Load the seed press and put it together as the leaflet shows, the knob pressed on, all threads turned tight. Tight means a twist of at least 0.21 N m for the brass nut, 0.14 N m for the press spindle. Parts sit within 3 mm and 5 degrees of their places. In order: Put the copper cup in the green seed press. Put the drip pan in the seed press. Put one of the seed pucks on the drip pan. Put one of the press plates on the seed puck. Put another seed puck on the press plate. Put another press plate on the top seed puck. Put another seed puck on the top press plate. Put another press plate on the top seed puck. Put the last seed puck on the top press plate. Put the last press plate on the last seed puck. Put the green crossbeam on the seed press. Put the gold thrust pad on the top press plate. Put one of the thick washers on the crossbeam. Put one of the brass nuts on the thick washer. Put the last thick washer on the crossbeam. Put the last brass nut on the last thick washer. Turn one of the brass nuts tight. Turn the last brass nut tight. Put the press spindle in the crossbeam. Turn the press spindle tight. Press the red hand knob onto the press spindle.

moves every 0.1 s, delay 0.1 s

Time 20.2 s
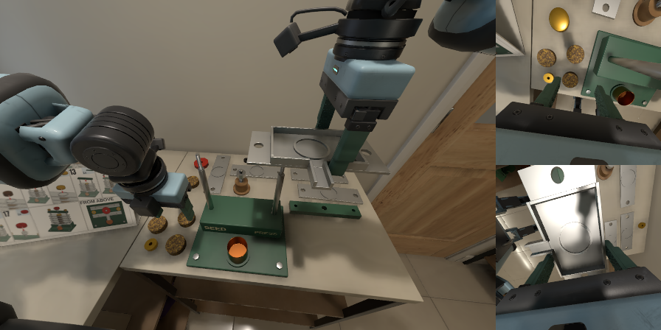C542 R526545302500600500511500599090e595512274 L453591300501599510600500491065e379522277 E505542

R451510513e455500516 L464528511502500500500
R454513512e458503513 L467528510503499500500
R467513509e471504509 L476522508
R482512505 L485516505501500500500
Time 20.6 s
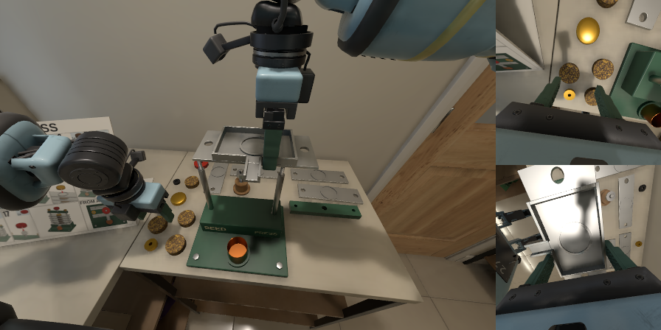C542 R504548308500600500510500599090e575511281 L437603305501599513600500491065e368532268 E505542

R495507502 L494508502
R500503501 L499503500
hold
R500499500
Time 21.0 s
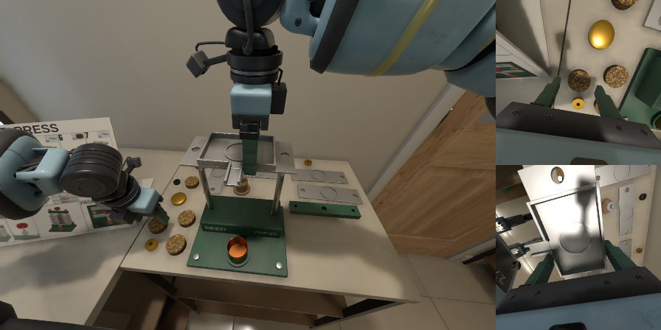C542 R499553309500600501510500599090e571513283 L432608307501599514600500491065e365535266 E505542

R500500500 L500501500
R500503500 L501508500
R500508500500499500500 L501516500
R500515500 L501518500
R500520500 L500516500
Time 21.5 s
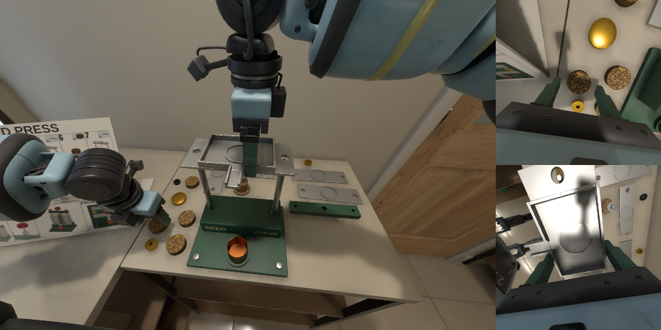C542 R499555309500600501510499600090e571514284 L433611307501599514600501491065e366536267 E505542

R500520500 L500509500
R500517500 L501503500500500500479
R500510499
R500505499
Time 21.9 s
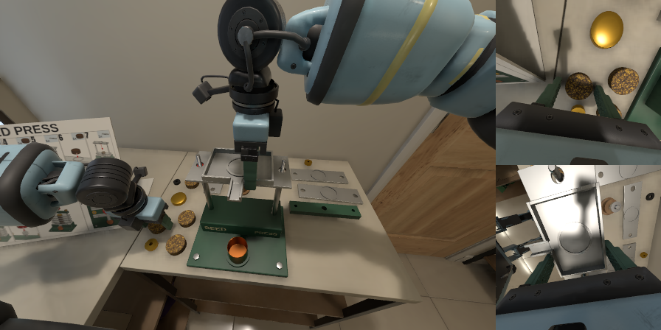C542 R499563309500600501509499600090e572518285 L433616307501599514600501491055e366538268 E505542

hold
R501501500
R501501501
R500502501 L500498500
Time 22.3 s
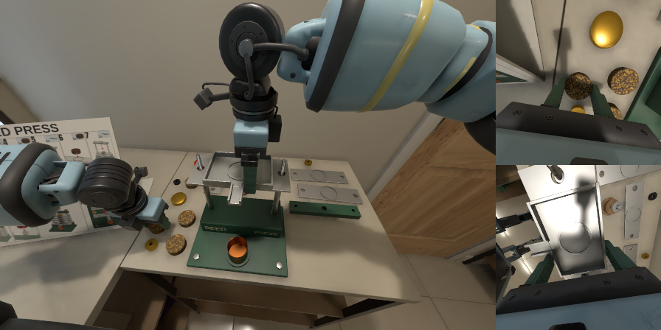C542 R499565309500600501510499600090e573519285 L433616307501599514600501491046e366538268 E505542

R499501500 L500489500
R499501499 L500479500
R500500499 L500476500
L500478499
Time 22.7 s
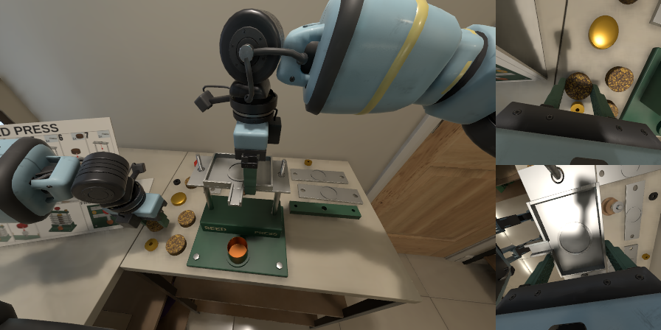C542 R499566309500600501510499600090e573520286 L433611307501599514600501491046e366537267 E505542

L500487499
L500496500
hold
hold
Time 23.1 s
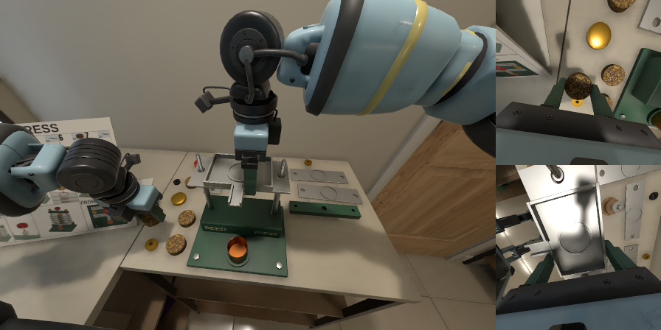C542 R499566309500600501509500600090e573520286 L433605307501599514600501491046e365535266 E505542

R500509500
R500521500
R500529500 L500500500
R500531500
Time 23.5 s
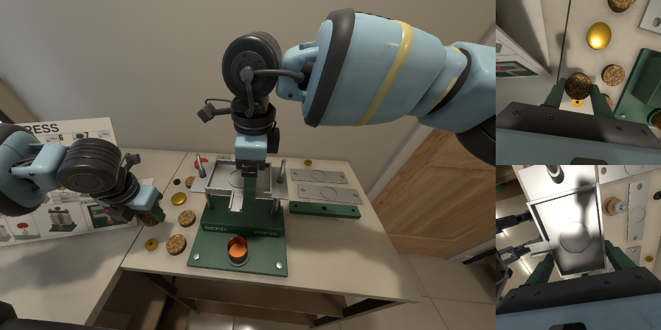C542 R499572310500600501510499600090e573522286 L433605307501599514600501491046e365535266 E505542

R500533499e501514504
R500533499e501513503 Le499497499
R500533500
R500532500
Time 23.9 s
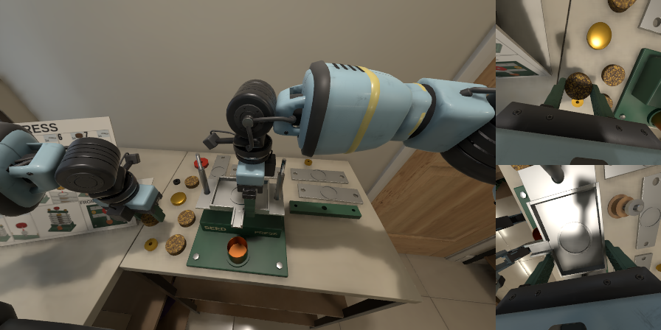C542 R500587309500600500510500600090e574529288 L433605307501599514600501491046e365534266 E505542

R500530500
R499524500
R499516499
R500510499
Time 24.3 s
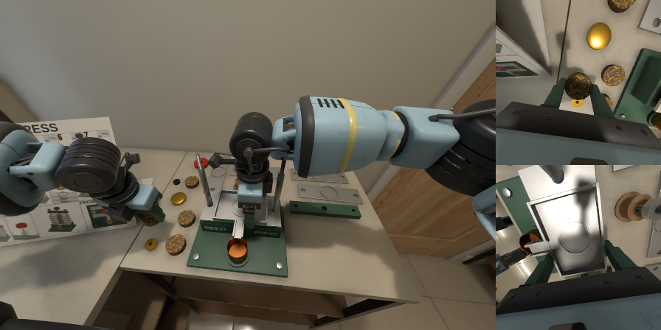C542 R499599309500600500510500600090e574535290 L433605307501599514600501491046e365534266 E505542

hold
hold
R500501500500500500512
hold
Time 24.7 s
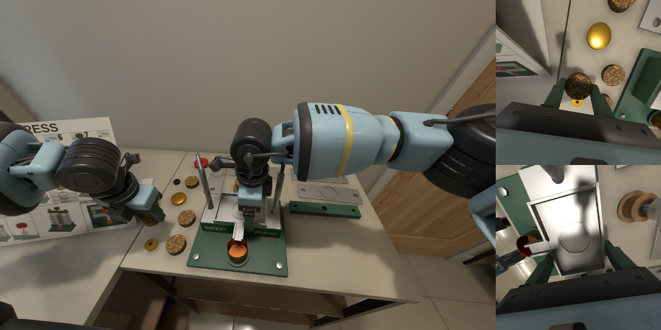C542 R499601309500600500510500600090e574537290 L433605307501599514600501491046e365534266 E505542

hold
hold
R500498500 L502499499
R500487500 L510496494
R500474500500500501500 L520491488
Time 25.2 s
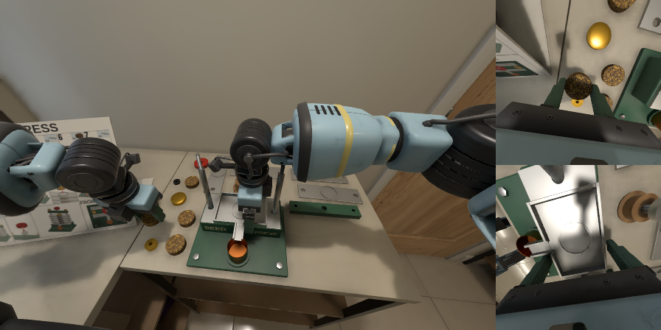C542 R499601309500600500510500600102e574537290 L433605306501599514600501491046e366534266 E505542

R500461500500500502500 L532487482
R500452501500500502500 L541485477e526479525
R501451506501500502500 L545484476e534475528
R502456513501500503468 L546484477e539475528
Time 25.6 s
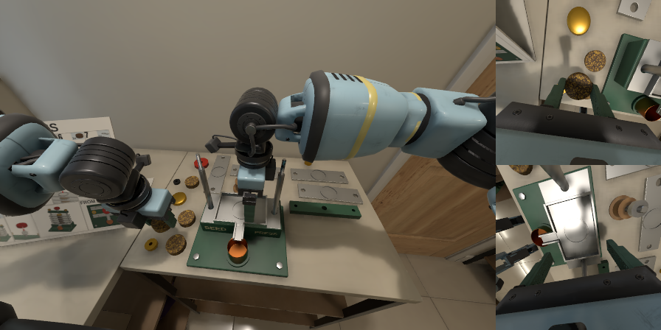C542 R499585310497600500510500600102e575530288 L446600299500599514600501491046e373528274 E505542

R503468522500500503500 L547485479500500499500e544479527
R503481531500500503500 L548486482e548478524
R504495540500500502500 L550487488
R506506547500500502500 L551488496
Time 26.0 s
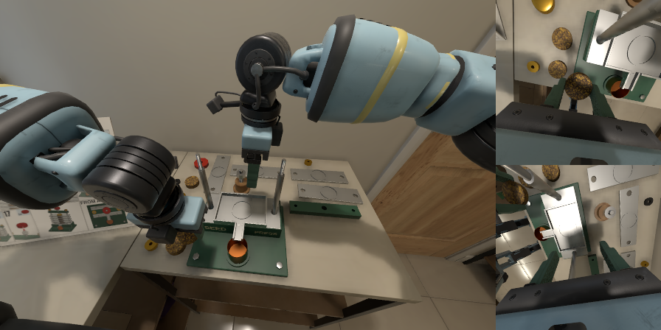C542 R500570319493600501510500600071e574525287 L467593290501599515600501491046e393518286 E505542

R507512551501500503500 L547491505500501500500
R506516551501500503500 L541493515
R506519549501500502500 L529495526
R505523546501500502500 L518498534501500499500e513503505
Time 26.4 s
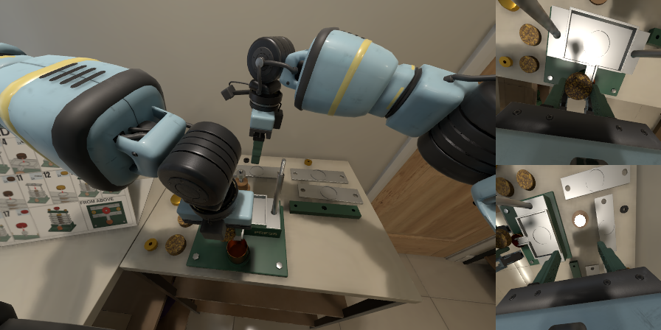C542 R503574340489599501510500600070e567530290 L487588292500599515600501491046e414514293 E505542

R504531540501500502500 L509504537e507505504
R504538534501500502500 L505509535
R503545525501500503500 L503516525
R501549515501500503500 L501520513
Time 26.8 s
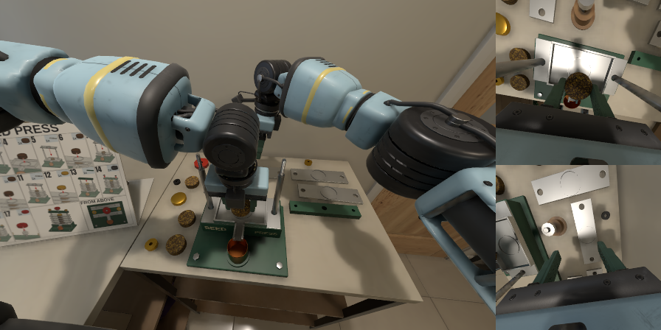C542 R505587357486599501510501600070e553540291 L492590307501599515600501491046e418517296 E505542

R500544507 L500515504
R499534503501500501500
R499519500
R500507500
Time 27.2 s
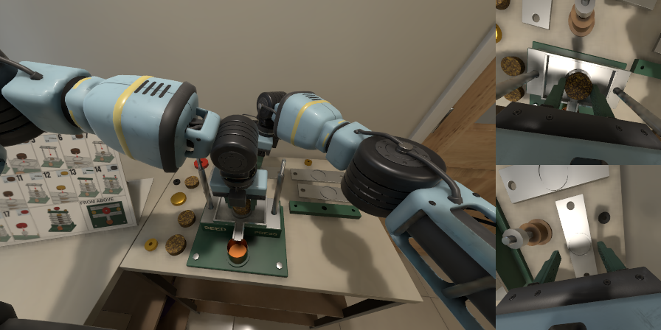C542 R505605362482598502510500600070e549550291 L493596310501599515600501491046e419521297 E505542

hold
R500500500
hold
hold
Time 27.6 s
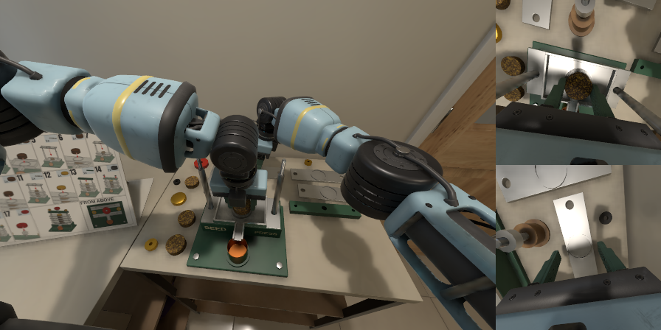C542 R505607362482598502510500600070e549551292 L493596310501599516600501491046e419521297 E505542

R500507500 L500503500
R501516500 L500506500501500500500
R501520500 L500508500
R500518500 L500507500
